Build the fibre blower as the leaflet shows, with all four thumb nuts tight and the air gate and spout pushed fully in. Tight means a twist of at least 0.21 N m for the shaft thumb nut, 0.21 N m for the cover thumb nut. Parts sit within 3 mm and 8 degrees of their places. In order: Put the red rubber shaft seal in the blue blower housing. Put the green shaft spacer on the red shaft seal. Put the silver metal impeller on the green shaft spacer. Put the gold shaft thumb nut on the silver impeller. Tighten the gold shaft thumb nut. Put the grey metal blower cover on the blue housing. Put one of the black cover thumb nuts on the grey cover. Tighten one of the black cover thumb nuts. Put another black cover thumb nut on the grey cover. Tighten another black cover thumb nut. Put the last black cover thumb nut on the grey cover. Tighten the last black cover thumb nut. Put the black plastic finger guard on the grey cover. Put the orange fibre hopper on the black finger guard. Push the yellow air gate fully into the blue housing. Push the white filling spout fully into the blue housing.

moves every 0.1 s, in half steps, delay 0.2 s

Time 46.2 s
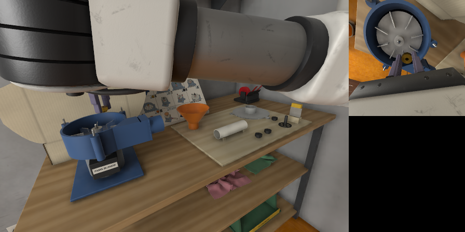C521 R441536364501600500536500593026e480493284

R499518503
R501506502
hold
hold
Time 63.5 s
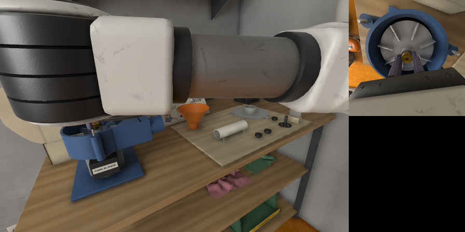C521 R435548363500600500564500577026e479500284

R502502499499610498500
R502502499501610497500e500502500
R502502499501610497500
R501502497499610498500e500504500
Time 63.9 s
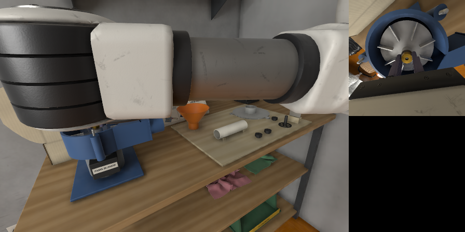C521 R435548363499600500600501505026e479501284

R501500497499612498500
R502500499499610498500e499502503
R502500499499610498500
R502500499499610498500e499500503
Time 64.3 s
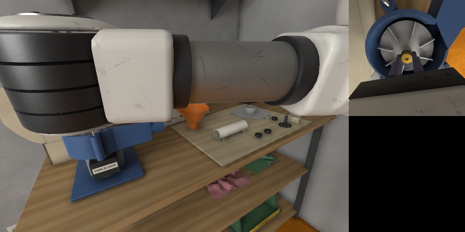C521 R436548363500600500571500430026e479502284

R502500499499610498500
R502500499499610498500e502498499
R502500499499610498500
R500500500499610498500e498504505
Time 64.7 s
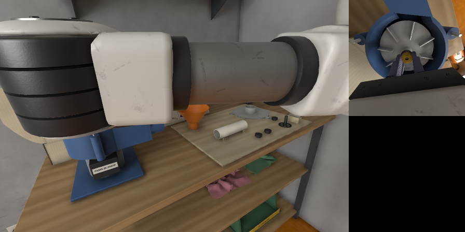C521 R436548363499600500497500400026e479502284

R500500500499602498500
R500500500501564497500
hold
R502500499500504500500
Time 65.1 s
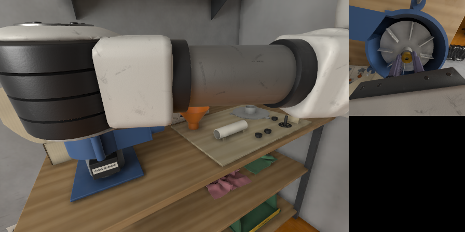C521 R436548363500600500426499433026e479503284

hold
hold
R500500500500500500510
R500500500500500500508
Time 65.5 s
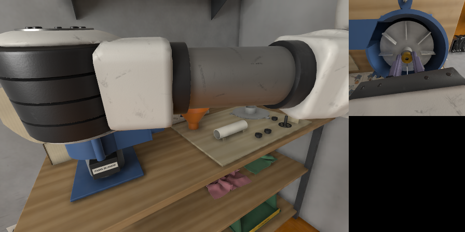C521 R436548363500600500419500441026e479503285

hold
hold
R500500500500492500500e500494500
R500500500500454500500e500492500
R500500500500412500500
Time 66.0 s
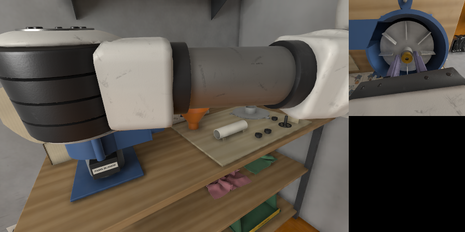C521 R436548363500600500419500441034e479503285

R500500500500394500500e500498500
R500500500500390500500
R499500498498390501500e503494496
R500500500498390501500
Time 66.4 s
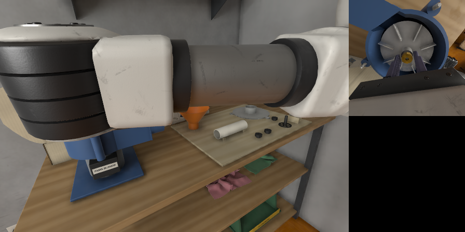C521 R436548363500600500461500408034e479503284

R500500500500390500500
R500500500500390500500e501496497
R502500499498390501500
R500500500498392501500e499494503
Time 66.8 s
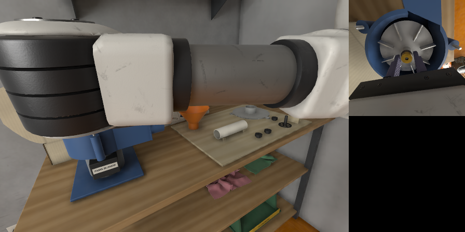C521 R436548363500600500541500409034e479502284

R501502502500392500500
R500500500500390500500e500496500
R500500500500390500500
R500498500498390501500e502490499
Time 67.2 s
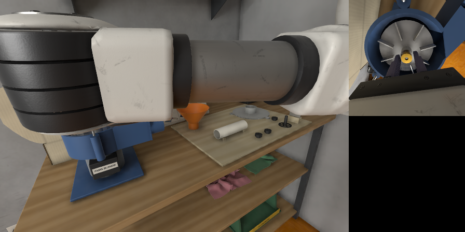C521 R436548363500600500595500468034e479502284

R500500500498390501500
R500500500500390500500
R500500500500390500500e500498500
R499500498500390500500e500490500
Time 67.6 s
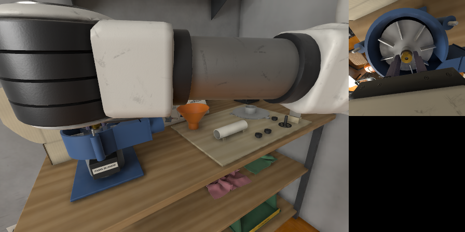C521 R436548363500600500588500548034e479500284

R500500500500390500500
R500500500500390500500e499494503
R500500500498392501500
R500500500498392501500e502492499
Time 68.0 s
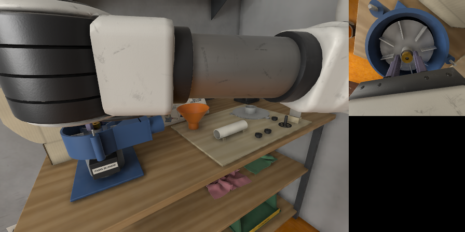C521 R436548362500600500524500597034e479500284

R500500500500390500500
R500500500500390500500e503492496
R500500500500390500500
R500500500500390500500e503490496
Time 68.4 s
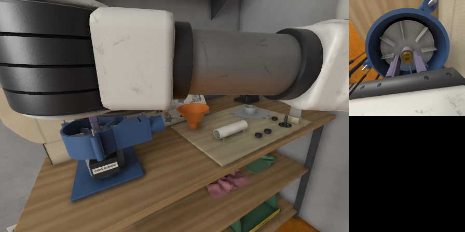C521 R436548362500600500446500584034e480498284

R500500500500390500500
R500500500498398501500
R500500500498436501500
hold
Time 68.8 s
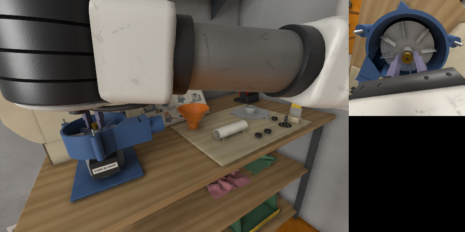C521 R436548362500600500402500517034e480496284

hold
R500500500500500500466
hold
hold
hold
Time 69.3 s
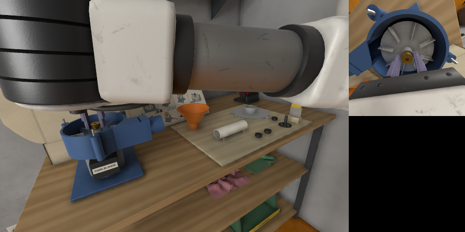C521 R436548362500600500401500489034e480497284

hold
hold
R500500500500508500500e503492496
R500500500502546499500e501496497
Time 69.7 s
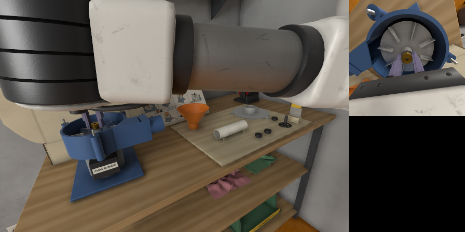C521 R436548362500600500401500489026e480497284

R500500500502586499500
R503500501502606499500
R503500501502610499500e498506501
R503500501502610499500
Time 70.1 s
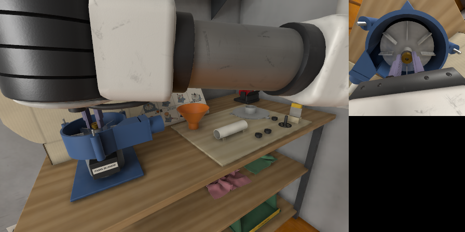C521 R435548362500600500402500522026e480496284

R502500499501610497500
R502500499499610498500e500506500
R502500499500610500500
R502500499500610500500e501502497
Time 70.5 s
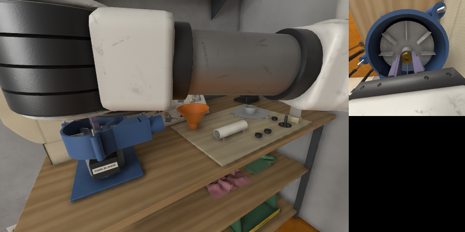C521 R435548363500600500450500586026e480499284

R504500498499610498500
R504500498499610498500e500504500
R504500498501610497500
R504500498499610498500e501504497
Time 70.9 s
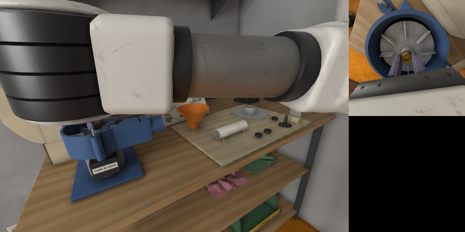C521 R435548363499600500529500596026e480500284

R504500498499610498500
R503500496499610498500e500502500
R503500496499608498500
R501500497499608498500e500504500
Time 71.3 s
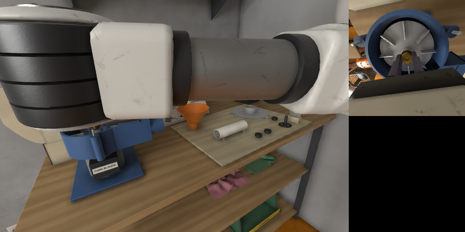C521 R435548363499600500590500544026e479501284

R501500497499610498500
R501500497499610498500e499500503
R501500497499610498500
R501500497499610498500e499500503
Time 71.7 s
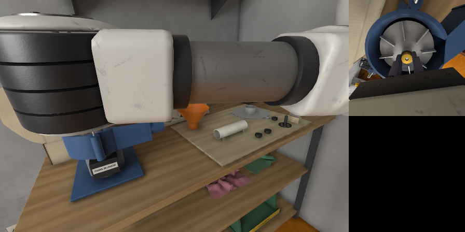C521 R436548363499600500593501464026e479502284

R501500497499610498500
R501500497499610498500e500502500
R499500498499610498500
R499500498499610498500e498500505
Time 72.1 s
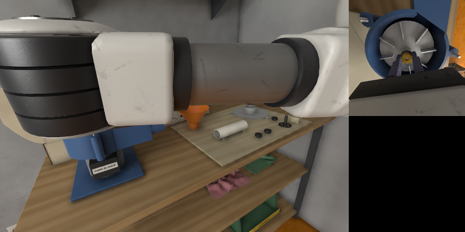C521 R436548363499600500537500407026e479502284

R499500498499608498500
R500500500500608500500e500502500
R500500500500602500500
R500500500500566500500
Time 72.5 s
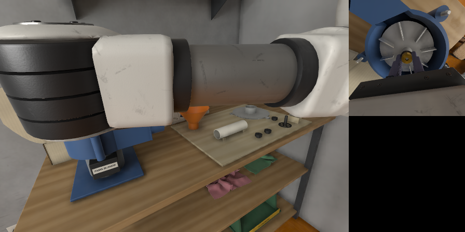C521 R436548363500600500457500410026e479503284

hold
hold
hold
R500500500500500500510
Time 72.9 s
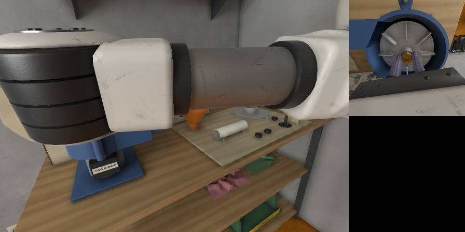C521 R436548362500600500420500441026e479504284

R500500500500500500508
hold
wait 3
R500500500500476500500e499492503
R500500500500434500500
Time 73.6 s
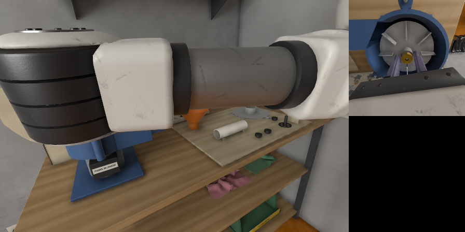C521 R436548362500600500419500441034e479504284

R500500500500404500500e500496500
R500500500500394500500
R500500500500392500500e500496500
R500500500500392500500
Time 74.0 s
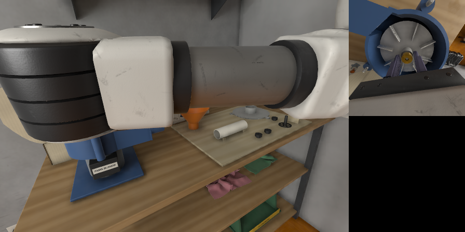C521 R436548363500600500451500413034e479503284

R499498498498392501500e499494503
R500500500498392501500
R501500502500392500500e499496503
R500502500500394500500
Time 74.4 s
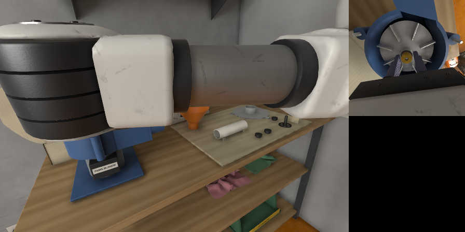C521 R436548362500600500529500404034e479502284

R499500498500394500500e501494497
R502500499500392500500
R500498500498392501500e502492499
R500500500498392501500
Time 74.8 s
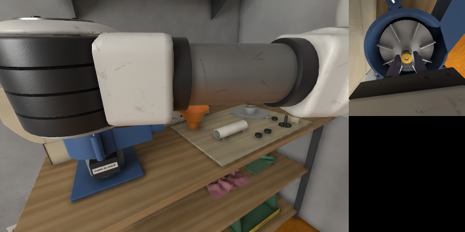C521 R435548362500600500589500454034e479502284

R500500500500392500500
R500500500500394500500e500496500
R500500500500394500500
R500500500498392501500e502490499
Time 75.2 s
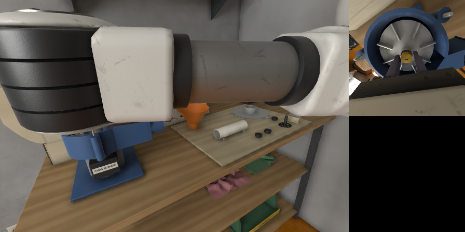C521 R436548362500600500594500533034e479501284

R500500500500392500500
R500498500500392500500
R500500500500392500500e499494503
R500500500500394500500
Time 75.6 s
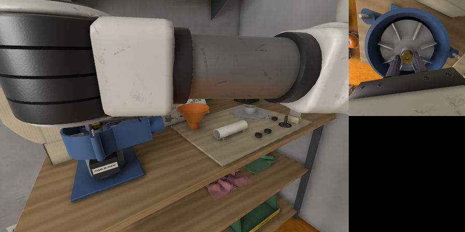C521 R436548362500600500542500591034e479500284

R500500500500394500500e499492503
R500502500500392500500
R500500500498392501500e501492502
R500500500500392500500
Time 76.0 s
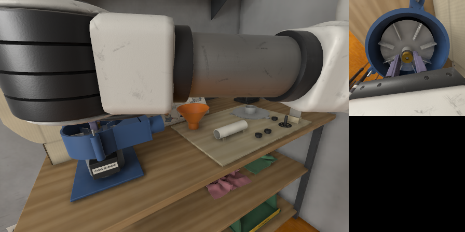C521 R436548362500600500464500593034e480499284

R500498500500418500500e503492496
R500500500500460500500
hold
hold
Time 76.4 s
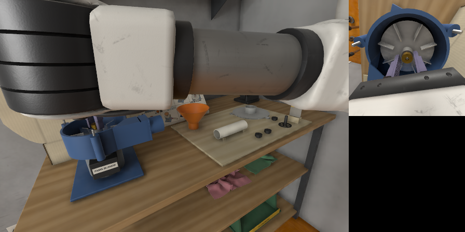C521 R436548362500600500410500544034e480498284

R500500500500500500466
hold
hold
hold
hold
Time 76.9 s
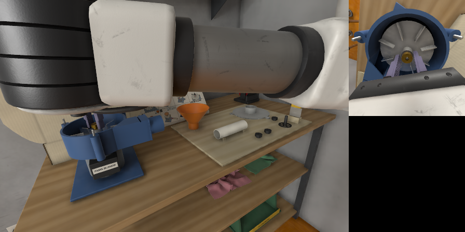C521 R436548362500600500408500540034e480497284

hold
R502500499500524500500
R502500499500564500500
R502500499500594500500e498506501
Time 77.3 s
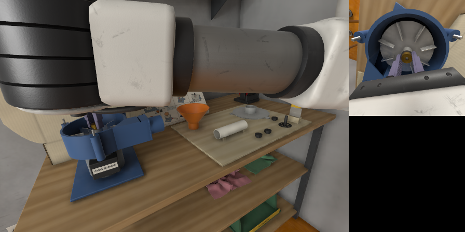C521 R435548363500600500409500542026e480497284

R502500499499604498500
R502500499499604498500e499504503
R502500499499604498500
R502500499501604497500e500502500
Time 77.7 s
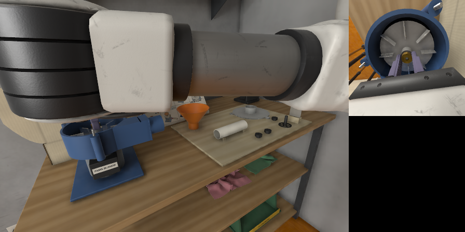C521 R435548363500600500455500589026e480499284

R502500499501606497500
R502500499500606500500
R502500499500604500500e501504497
R502500499500604500500
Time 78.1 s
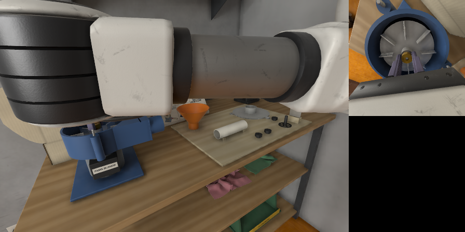C521 R435548363500600500530500595026e479500284

R502500499499604498500e499502503
R502500499499604498500
R501500497502606499500e498502501
R501500497502606499500
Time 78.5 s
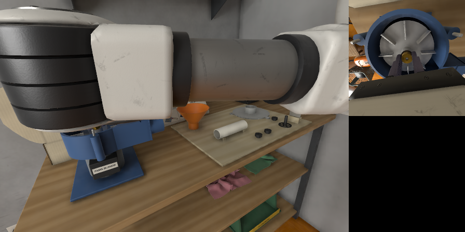C521 R435548363500600500588500547026e479501284

R501500497499604498500e499502503
R501500497499604498500
R501500497500604500500e501502497
R501500497500604500500
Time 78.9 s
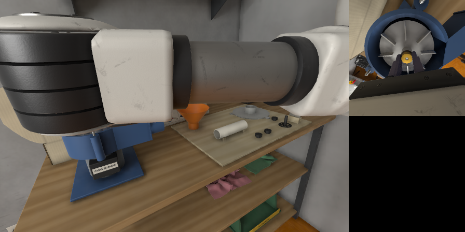C521 R436548363500600500596500472026e479502284

R501500497499604498500e500500500
R501500497501604497500
R501500497501604497500e501502497
R501500497500604500500
